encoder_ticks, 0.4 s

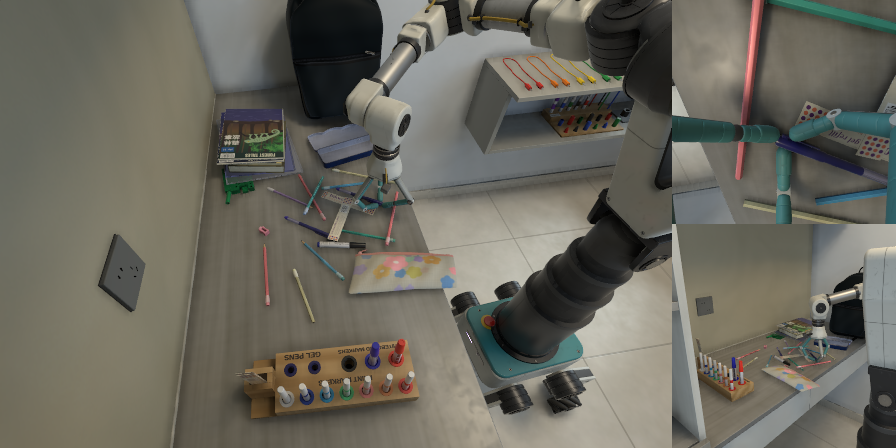R joints 56 74 -73 114 -108 76 -92, 389 -316 -21, 0 0 -100, 69 -72 0, 13, tips 0 -12 167, 11 6 167, -12 7 167. Torso joints 308. Base. Camera 622 250 697, -12 -60 -79, -97 23 -3
2683,2888,1213,3350,816,2915,997,13,0,-12,167,11,6,167,-12,7,167,308,0,0,2048

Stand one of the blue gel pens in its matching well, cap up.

2711,2907,1237,3376,852,2955,999,9,0,-10,166,8,5,166,-10,6,166,308,0,0,2048
